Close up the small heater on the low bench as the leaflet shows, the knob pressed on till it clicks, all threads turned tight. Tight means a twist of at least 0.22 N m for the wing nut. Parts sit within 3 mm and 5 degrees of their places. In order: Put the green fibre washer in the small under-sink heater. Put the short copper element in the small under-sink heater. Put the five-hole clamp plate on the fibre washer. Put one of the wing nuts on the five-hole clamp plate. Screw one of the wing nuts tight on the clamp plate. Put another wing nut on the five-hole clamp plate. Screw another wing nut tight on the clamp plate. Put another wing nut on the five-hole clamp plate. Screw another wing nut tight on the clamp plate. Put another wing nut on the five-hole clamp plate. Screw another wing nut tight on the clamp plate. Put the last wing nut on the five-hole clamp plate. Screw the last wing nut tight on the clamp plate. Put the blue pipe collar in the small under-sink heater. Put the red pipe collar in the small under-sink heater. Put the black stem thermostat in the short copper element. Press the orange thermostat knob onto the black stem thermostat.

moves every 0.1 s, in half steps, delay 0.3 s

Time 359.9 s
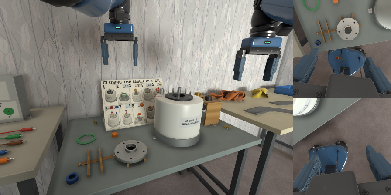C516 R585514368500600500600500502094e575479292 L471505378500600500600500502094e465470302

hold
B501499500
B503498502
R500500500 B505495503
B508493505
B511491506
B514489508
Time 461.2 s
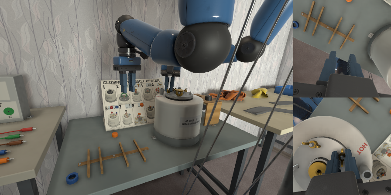C516 R523538419490594468404500529015e591488388 L477531383500600500576500565026e521493320

hold
hold
R500500500500500500511
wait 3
R500500500500500500508
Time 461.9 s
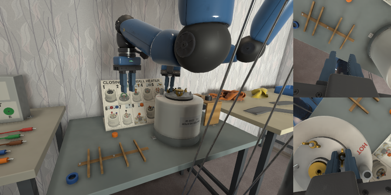C516 R523538419490594468404500529015e591488388 L477531383500600500576500565026e521493320

R500500500508500498500
R499500502519500494500
R497498501527500492500
R497496501530500491500
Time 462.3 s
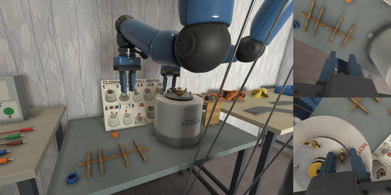C516 R523538419490594468404500530034e591488387 L477531383500600500576500565026e521493320

R497492501528500490500
R497490501528500490500
R493494487522498494500
R487498466508492498500
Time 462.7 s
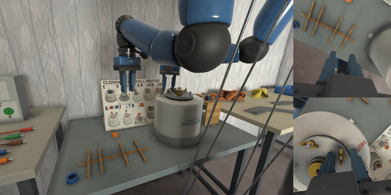C516 R522537419496599488404500530034e591489383 L477531383500600500576500565026e521493320

R479500468500490500500
R471500486500490500500
R468500505500490500500
R467500514500490500500
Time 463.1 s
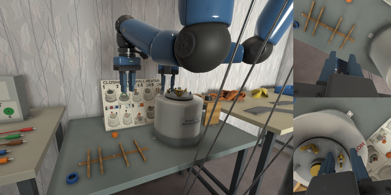C516 R521536416500600500404500527034e591489380 L477531383500600500576500565026e521493320

R480498532499490502500
R500498555499490502500
R512500557500492500500
R515500543500490500500
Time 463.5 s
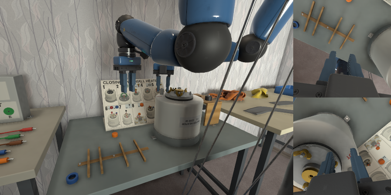C516 R514536415501600500402500519034e586487382 L477531383500600500576500565026e521493320

R528500520500490500500
R548500499502490501500
R543500476502490501500
R519500456501490498500
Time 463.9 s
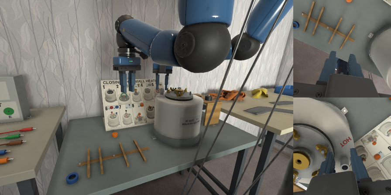C516 R515536426500600499401500512034e584486386 L477531383500600500576500565026e521493320

R500500445501490498500
R495500443498492499500
R487500457498492499500
R475500479500490500500
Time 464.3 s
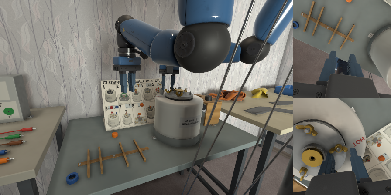C516 R522536422500600501400500505034e591489382 L477531383500600500576500565026e521493320

R466500495500490500500
R462498507500490500500
R470498527499490502500
R484500550499490502500
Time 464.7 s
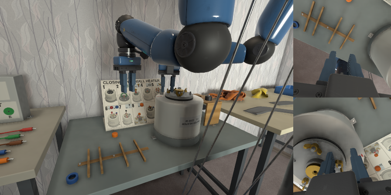C516 R519537412500600501400500496034e589489380 L477531383500600500576500565026e521493320

R496500557500490500500
R504498548502490501500
R523500529500490500500
R547500510500490500500
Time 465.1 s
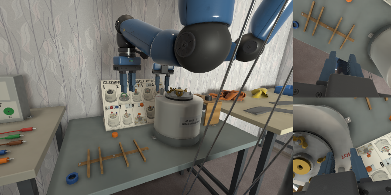C516 R514537418500600500401500490034e585487383 L477531383500600500576500565026e521493320

R548500487502492501500
R529500463500492500500
R514500449501490498500
R511500442501490498500
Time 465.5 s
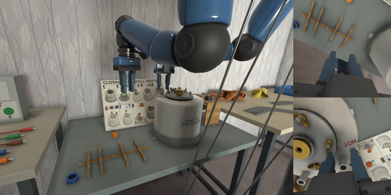C516 R518536425500600500402500482033e587487385 L476531383501600500576500565026e521493320

R498500453500490500500
R480500473498490499500
R468500487498490499500
R462500498499490502500
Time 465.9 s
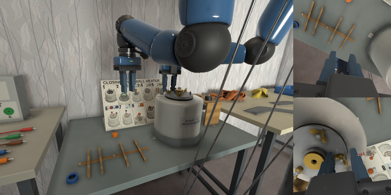C516 R523536415500600501403500475034e593490379 L477531383500600500576500565026e521493320

R465498518499490502500
R471498545500490500500
R482500554500490500500
R491500545502490501500
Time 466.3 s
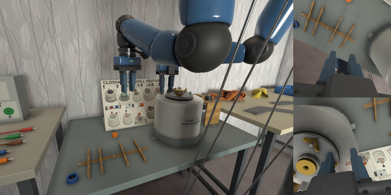C516 R517537412500600500406500467034e588488380 L477531383500600500576500565026e521493320

R515500531500490500500
R542498523500492500500
R549498502502492501500
R539500471500490500480
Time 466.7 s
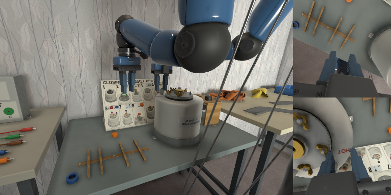C516 R513537421500600500408500461034e584486384 L477531383500600500576500565026e521493320

R523502458500492500500
R514502462
R506500485
R500498512
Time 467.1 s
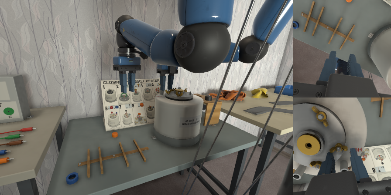C516 R521536421500600500411500454034e590488382 L477531383500600500576500565026e521493320

R497498521
hold
hold
hold
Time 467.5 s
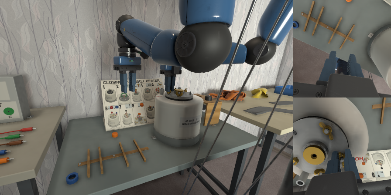C516 R523536418500600500412500453013e593489381 L477531383500600500576500565026e521493320

hold
hold
R500500500500516500500
R500500500500532500500
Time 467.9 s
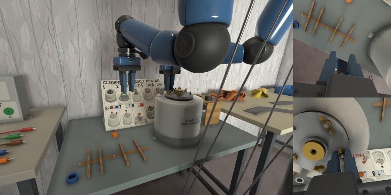C516 R523537419500600500412500453013e592489381 L477531383500600500576500565026e521493320

R500500500500548500500
R500500500500562500500
R500500500500568500500
R500500500500568500497
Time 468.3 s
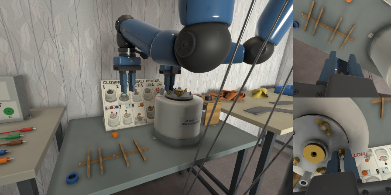C516 R523537419500600500407500464013e592489381 L477531383500600500576500565026e521493320

R500500500500568500496
R500500500500566500509
R502498501500564500500
R502498501500560500500
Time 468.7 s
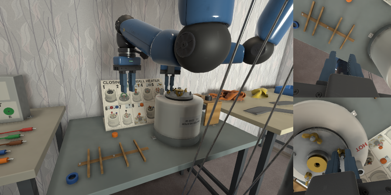C516 R523537419500600500401500513014e592489381 L477531383500600500576500565026e521493320

R500500500500554500500
R501500498500552500500
R501500498500550500500
R500498500500550500500
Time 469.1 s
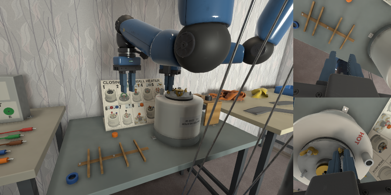C516 R523537419500600500419500558009e592489381 L477531383500600500576500565026e521493320

R502498501500550500500
R502500501500550500500
R500500500500550500500
R500500500500550500500
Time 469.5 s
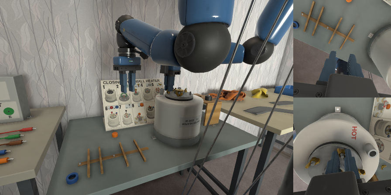C516 R523537419500600500447500585014e592489381 L477531383500600500576500565026e521493320

R500498500500538500500
R500500500500494500500
hold
hold
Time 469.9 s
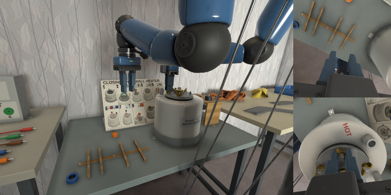C516 R523537419500600500484500599016e592489381 L477531383500600500576500565026e521493320

hold
hold
R500500500500514500500
R500500500500524500500
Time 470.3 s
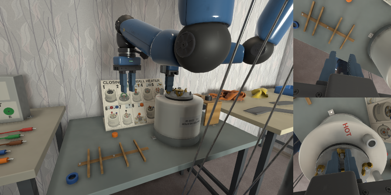C516 R523537419500600500478500598014e592489381 L477531383500600500576500565026e521493320

R500500500500518500500
hold
hold
R500494500500488500510
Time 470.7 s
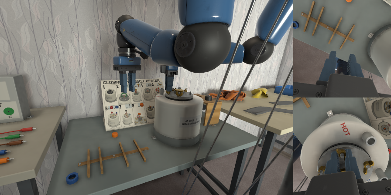C516 R523537419500600500487500599016e592489381 L477531383500600500576500565026e521493320

R500490500500472500500
R500486500500468500500
R502486501500472500500
R506480510500488500500
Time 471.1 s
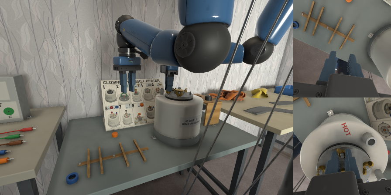C516 R523536419500600500479500598017e592489381 L477531383500600500576500565026e521493320

R511472526500508500515
R521480562502528501500
R532494595504544502500
R539500612503552504500
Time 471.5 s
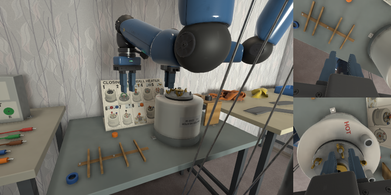C516 R524532421500600500466500594033e592489381 L477531383500600500576500565026e521493320

R541500616504554505500
R540502615504554505500
R541508613503554504500
R541516613504556505500
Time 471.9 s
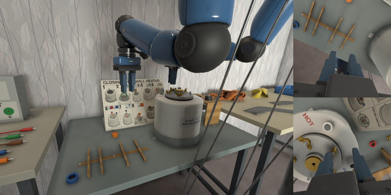C516 R531530442498600502499498600041e591488388 L477531383500600500576500565026e521493320

R539522612504556505500
R537528611503554506500
R538532610503554506500
R537534607503552506500
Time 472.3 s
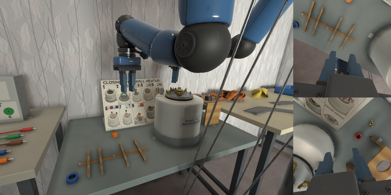C516 R540533468496600506541496591041e590484399 L477531383500600500576500565026e521493320

R534532601503548506500
R527524576502538505500
R518514551500526504500
R507506524501512503500
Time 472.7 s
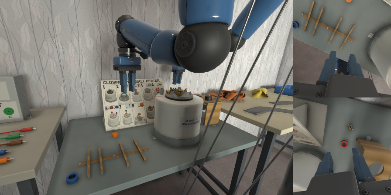C516 R548541492494599509573498568041e589476414 L477531383500600500576500565026e521493320

hold
R499500497503500499500
hold
R500500500500500500500
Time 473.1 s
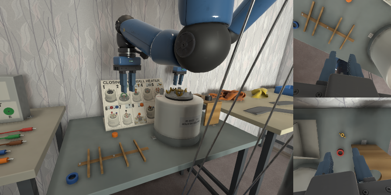C516 R552543501493599509584501555041e589468425 L477531383500600500576500565026e521493320

hold
hold
L500500500
R500504500e500506500 L500506500e500506500
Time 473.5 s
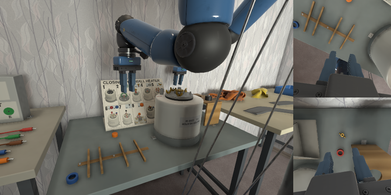C516 R552543501493599510584500555041e589469424 L477531383500600500576500565026e521493320

R501516498e500518500 L501516498e500518500
R501528498e501530498 L501528498e500530500
R500538500e500538500 L500538500e500538500
R499548502e499540502 L499548502e500542500
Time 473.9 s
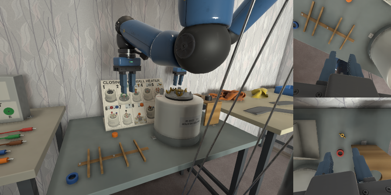C516 R552545501493599510584500555041e589469425 L477532383500600500576500565026e521493320

R499552502e498538504 L500552500e501542498
R500544500e499540502 L500546500e501540498
R501540498e501542498 L501540498e500540500
R501538498e501542498 L501538498e500540500
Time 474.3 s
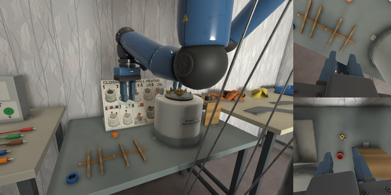C516 R552554501493599510584500555041e589477425 L477542383500600500576500565026e521501319

R501540498e500540500 L500540500e500540500
R500538500e500540500 L500536500e499540502
R500538500e500540500 L500536500e500540500
R500538500e500540500 L500538500e500540500
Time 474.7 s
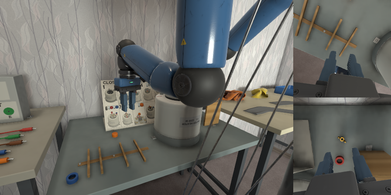C516 R552564501493599510584500555041e589486425 L477551383500600500576500565026e521510319

R500538500e500540500 L500540500e500540500
R500540500e500540500 L500540500e500540500
R500540500e500540500 L500538500e500540500
R500538500e500540500 L500538500e500540500
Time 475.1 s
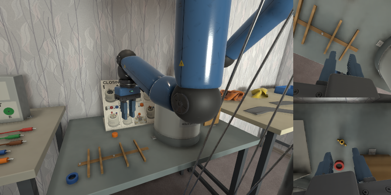C516 R552573501493599510584500555041e589495425 L477560383500600500576500565026e521519319

R500538500e501542498 L500538500e500540500
R500534500e501542498 L500536500e500540500
R500526500e502544496 L501528498e499540502
R501516498e502530496 L501516498e499526502
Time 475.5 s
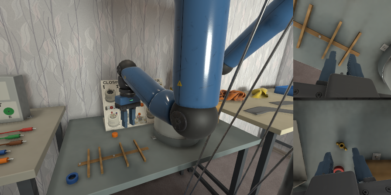C516 R552583501493599510584500555041e589506425 L477570383500600500576500565026e521530319

hold
hold
R500500500 L500500500
hold
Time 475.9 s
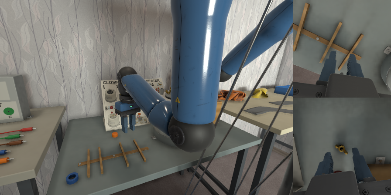C516 R552587501493599510584500555041e589512424 L477574383500600500576500565026e521536319

hold
R496522503
R494542503
R495544502
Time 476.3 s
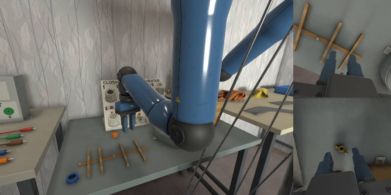C516 R552587501493599510584500555041e589512424 L477574383500600500576500565026e521536320

R497538501
R500524500
hold
hold
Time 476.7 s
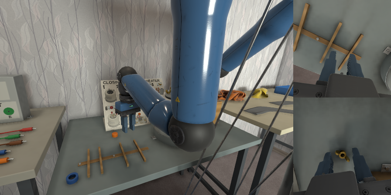C516 R551596502493599510584500555041e586506429 L477574383500600500576500565026e521536320

R501498498500500500466
hold
R500500500
hold
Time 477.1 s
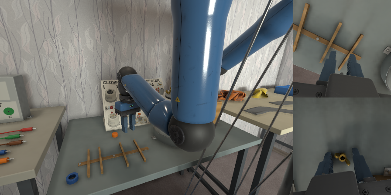C516 R551597502493599510584500555041e586506430 L477574383500600500576500565026e521536320

R500500500
hold
hold
hold
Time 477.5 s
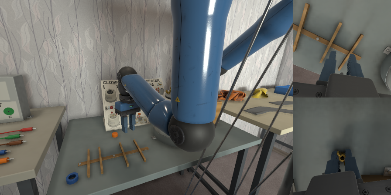C516 R551597502493599510584500555015e586506430 L477574383500600500576500565026e521536320

R500498500 L500498500
R500490500e501490498 L500488500e500490500
R500476500e500476500 L500476500e500476500
R500464500e501466498 L501466498e500464500
R501454498e503468495 L501458498e500460500
R501450498e505470491 L501450498e499460502
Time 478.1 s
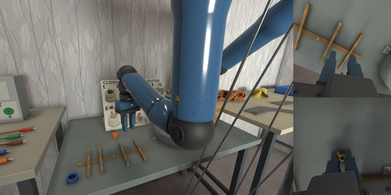C516 R551594502493599510584500555014e586503430 L477571383500600500576500565026e521533320

R500456500e502466496 L500456500e499460502
R500462500e500462500 L500462500e500462500
R500462500e501464498 L500462500e500462500
R501462498e501464498 L500462500e500462500
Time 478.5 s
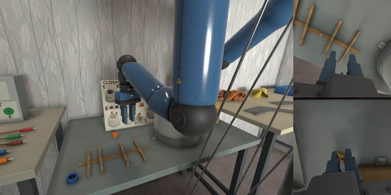C516 R551585502493599510584500555014e586498429 L477562383500600500576500565026e520527320

R501462498e500462500 L500462500e500460500
R500460500e500462500 L500460500e500460500
R500460500e500460500 L500462500e500460500
R500462500e500460500 L500462500e501460498
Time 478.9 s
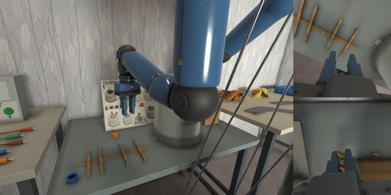C516 R551575502493599510584500555014e587488429 L477552383500600500576500565026e520516320

R500462500e500460500 L501462498e501460498
R500462500e500460500 L501462498e501460498
R500462500e500462500 L500462500e500460500
R500462500e500462500 L500462500e500462500
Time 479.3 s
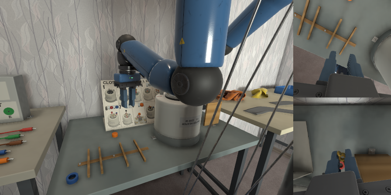C516 R551568502493599510584500555014e587481429 L477545383500600500576500565026e520510320

R501462498e500462500 L500462500e500462500
R501462498e500460500 L500464500e500460500
R500468500e497454505 L500468500e501460498
R500478500e495458509 L501478498e502468496
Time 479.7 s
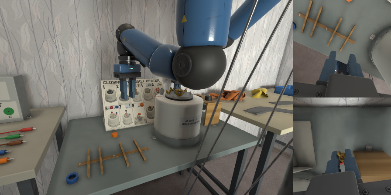C516 R551558502493599510584500555014e586470429 L477535383500600500576500565026e520499320

Re498478504 Le501484498
hold
hold
hold
